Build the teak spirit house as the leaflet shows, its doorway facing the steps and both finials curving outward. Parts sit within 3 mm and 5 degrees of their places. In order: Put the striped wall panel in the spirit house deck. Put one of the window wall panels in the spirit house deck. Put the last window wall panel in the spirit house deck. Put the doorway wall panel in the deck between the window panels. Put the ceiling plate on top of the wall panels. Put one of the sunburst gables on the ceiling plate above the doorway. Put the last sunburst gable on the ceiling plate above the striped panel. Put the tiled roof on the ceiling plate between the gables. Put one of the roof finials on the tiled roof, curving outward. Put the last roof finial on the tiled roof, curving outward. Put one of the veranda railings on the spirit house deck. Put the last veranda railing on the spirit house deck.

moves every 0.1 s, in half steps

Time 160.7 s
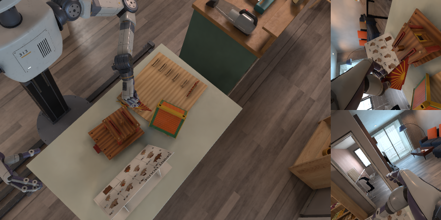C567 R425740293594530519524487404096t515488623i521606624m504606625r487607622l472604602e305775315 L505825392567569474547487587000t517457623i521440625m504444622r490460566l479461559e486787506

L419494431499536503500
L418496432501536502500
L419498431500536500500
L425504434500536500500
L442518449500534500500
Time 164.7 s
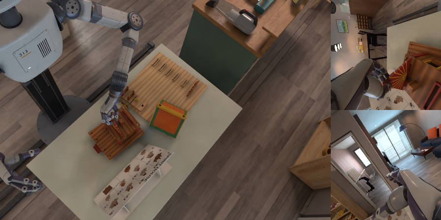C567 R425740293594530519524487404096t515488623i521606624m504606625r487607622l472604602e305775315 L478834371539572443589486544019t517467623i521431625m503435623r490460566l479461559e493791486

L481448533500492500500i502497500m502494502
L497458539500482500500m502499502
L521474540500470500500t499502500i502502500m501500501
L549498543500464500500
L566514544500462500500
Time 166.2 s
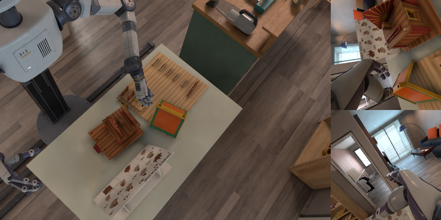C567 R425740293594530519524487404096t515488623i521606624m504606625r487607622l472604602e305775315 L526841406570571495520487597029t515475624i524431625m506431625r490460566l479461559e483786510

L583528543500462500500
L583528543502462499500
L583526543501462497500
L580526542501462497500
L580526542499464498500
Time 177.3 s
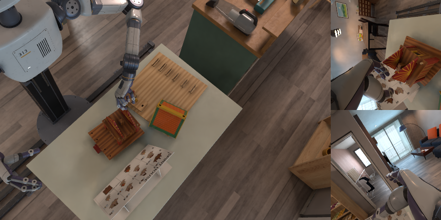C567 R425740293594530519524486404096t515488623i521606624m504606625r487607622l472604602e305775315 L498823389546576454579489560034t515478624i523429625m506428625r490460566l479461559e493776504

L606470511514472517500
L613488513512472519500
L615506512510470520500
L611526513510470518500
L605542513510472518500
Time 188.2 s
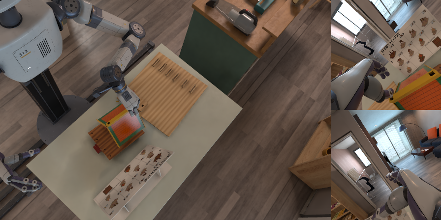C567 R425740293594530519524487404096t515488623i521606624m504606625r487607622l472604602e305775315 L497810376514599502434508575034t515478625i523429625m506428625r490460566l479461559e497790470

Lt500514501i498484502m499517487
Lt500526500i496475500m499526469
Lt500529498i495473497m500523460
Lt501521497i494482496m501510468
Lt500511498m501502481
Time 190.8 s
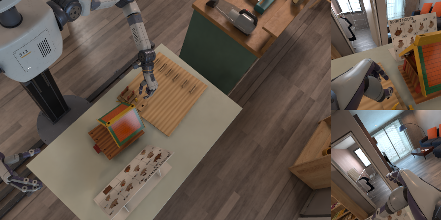C567 R425740293594530519524487404096t515488623i521606624m504606625r487607622l472604602e305775315 L514852416463585462430501571009t516473624i516441624m506457573r490460565l479461559e481779518

L491590566485498519500t500486497i501509497m500500498r500500499l500500499
L493594559483498520500t502479493i503516493m500500497r500500497l500500498
L495592537485500517500t499504501i498492502m500500501r500500501l500500501
L494586514486500515500t499510503i497486504
L494564494490500509500i497487504m500500503r500500502l500500502
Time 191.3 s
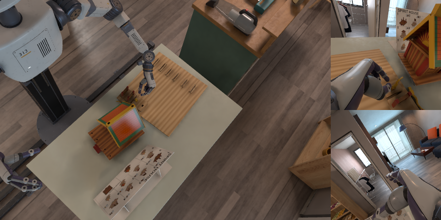C567 R425740293594530519524486404096t515488623i521606624m504606625r487607622l472604602e305775315 L512875428450571450429499570003t515466623i516441624m506456573r490460565l479461559e465801513

L490542488r500500501
L493518492500500500500
hold
hold
hold
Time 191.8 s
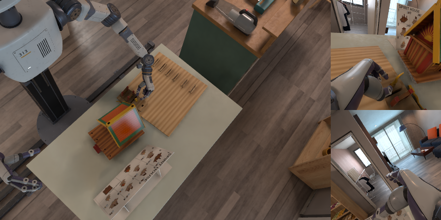C567 R425740293594530519524486404096t515488623i521606624m504606625r487607622l472604602e305775315 L510881426449569449429499570009t515471624i515436626m506456574r490460566l478461559e463805509

L497506497500498500500
L491512492497496499500
L486518490497496499500
L486520488497496499500
L488518487
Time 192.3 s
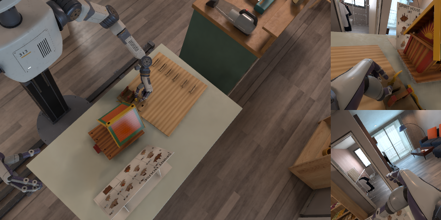C567 R425740293594530519524487404096t515488623i521606624m504606625r487607622l472604602e305775315 L508884424451569447427500568010t515471624i515436626m506456574r490460566l478461559e460808507

L490514488
L493508492
hold
hold
hold
Lt500496500i500506500
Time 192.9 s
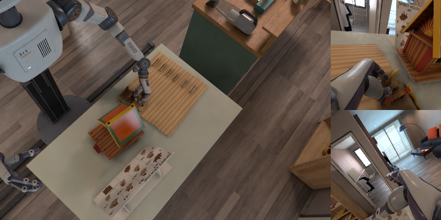C567 R425740293594530519524487404096t515488623i521606624m504606625r487607622l472604602e305775315 L507886422451569446427501568010t515471624i515436626m506456574r490460566l478461559e459810506

hold
Lt500496501i501506500
Lt500496501i501506500
Lt500496500i501506500
Lt500496498i500505498
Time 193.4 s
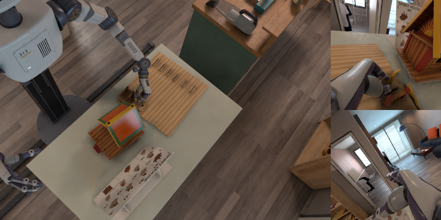C567 R425740293594530519524487404096t515488623i521606624m504606625r487607622l472604602e305775315 L507886423451569446426501568002t515466625i516442627m506456574r490460566l478461559e459809506

Lt501489496i502512495m500500498r500499498l500500498
Lt502481493i503519491m500500497r500500497l501500497
Lt503479492i504520491m500500497r500500497
Lm500500497r500500497l501499497
Lm500500497r500500497
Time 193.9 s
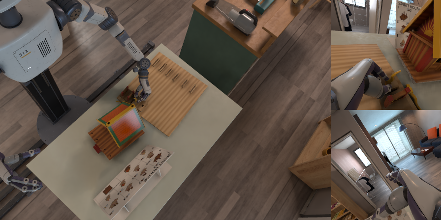C567 R425740293594530519524487404096t515488623i521606624m504606625r487607622l472604602e305775315 L507886422451569446426501568000t515465624i516444625m506456571r490460562l479461556e459810506

Lm500500497r500500497l500500498
Lm500500497r500500497l500500498
Ll501502500
hold
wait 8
L500482500e509486514
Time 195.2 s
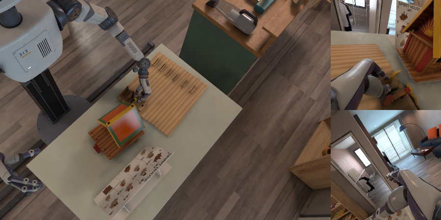C567 R425740293594530519524487404096t515488623i521606624m504606625r487607622l472604602e305775315 L507886422451569446426501568000t515465624i516444625m506456567r491460559l480462554e459810506

L500462500e511474528
L503436501e518460543
L500416500500502500500e522448550
L500398500500506500500e529434552
L499390496500508500500e534424548
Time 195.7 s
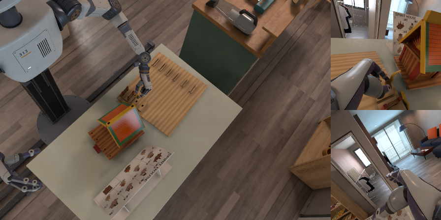C567 R425740293594530519524487404096t515488623i521606624m504606625r487607622l472604602e305775315 L507868423450569447428501569000t515465624i516444625m506456567r491460559l480462554e464798517

L493390485500506500500e537424539
L485394471501506502500e540426527
L475398455499508503500e545430515
L472404446498508501500e547438502
L468410439500506500500e542450493
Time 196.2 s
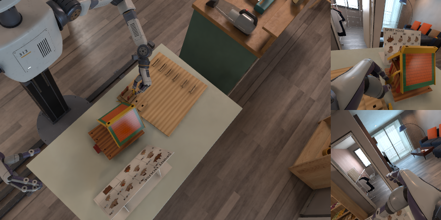C567 R425740293594530519524487404096t515488623i521606624m504606625r487607622l472604602e305775315 L502841414447569451432500573000t515465624i516444625m506456567r491460559l480462554e476778523

L464412434500506500500e539462485
L461418429498506501500
L459422425498508501500
L456428422501508502500
L455434418501506502500
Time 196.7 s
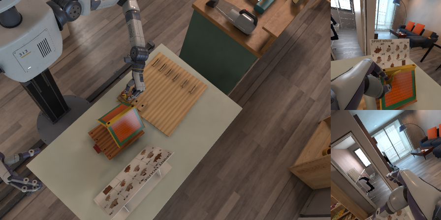C567 R425740293594530519524487404096t515488623i521606624m504606625r487607622l472604602e305775315 L492820396444569454437500578000t515465624i516444625m506456567r491460559l480462554e485775516

L451444413500506500500
L450454407500506500500
L448466403500506500500
L447478406500506500500
L456502420500506500500
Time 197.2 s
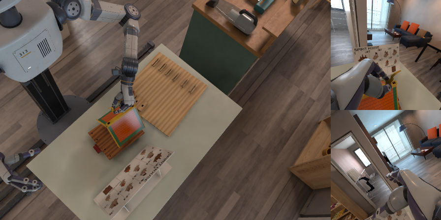C567 R425740293594530519524487404096t515488623i521606624m504606625r487607622l472604602e305775315 L478809372442569458441500581000t515465624i516444625m506456567r491460559l480462554e490791494

L466524439500506500500
L481536466
L493534490
L501522502
hold
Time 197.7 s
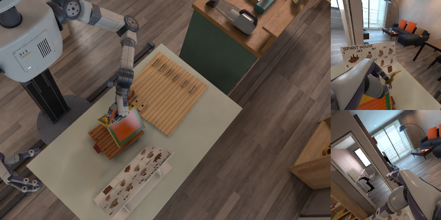C567 R425740293594530519524487404096t515488623i521606624m504606625r487607622l472604602e305775315 L474815363441569459444500583000t515465624i516444625m506456567r491460559l480462554e488798485

hold
hold
L500502500500498500500
L500502500503494501500
L500502500503492503500
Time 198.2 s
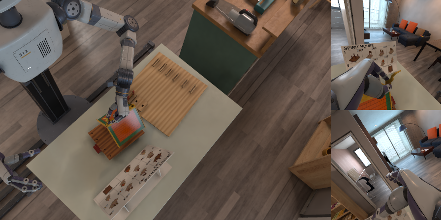C567 R425740293594530519524487404096t515488623i521606624m504606625r487607622l472604602e305775315 L474816363441569459442499581000t515465624i516444625m506456567r491460559l480462554e488798485

L500502500503492501500
L500504500503494501500
L499504498503494501500
L499502498503494501500
L498502501503494501500
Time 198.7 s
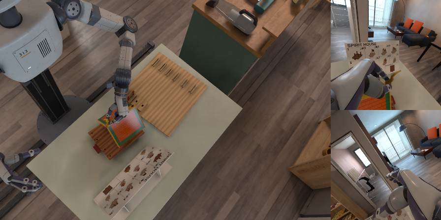C567 R425740293594530519524487404096t515488623i521606624m504606625r487607622l472604602e305775315 L474817363443570457437496578000t515465624i516444625m506456567r491460559l480462554e486799485

L500502500503496501500
hold
hold
hold
L501502502
L501506502498498501500
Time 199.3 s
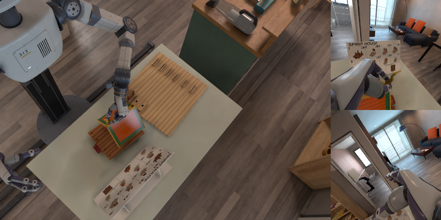C567 R425740293594530519524487404096t515488623i521606624m504606625r487607622l472604602e305775315 L474817363443570457436495576000t515465624i516444625m506456567r491460559l480462554e486800485

L499510503
L500510500
L500512500
L500514500
L500512500
